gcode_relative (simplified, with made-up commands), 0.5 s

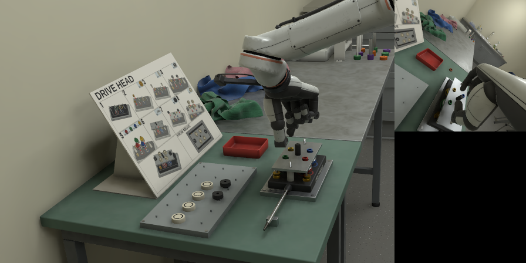R 414 -332 108, -11 -3 -99, -33 -94 7, 17, tips 24 39 154, 24 94 156, 9 61 99, -14 58 85, -31 57 77. Base. Camera 444 875 599, 15 -93 -35, -99 -12 -9

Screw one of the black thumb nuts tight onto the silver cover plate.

G91 G1 X96.7 Y33.0 Z-35.0 A0.4 B-4.3 C-17.6 S17.8
M100 (middle) 0.0 1.2 2.9
M100 (ring) 0.1 -0.7 4.5
M100 (little) -0.3 0.5 3.0
